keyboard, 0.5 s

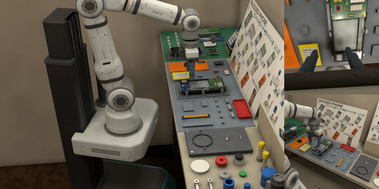R 140 868 1473, 0 100 -1, 4 -1 -100, 64. Camera 930, -3 55 84, 100 6 0

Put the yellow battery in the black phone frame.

> a26 f18 w57
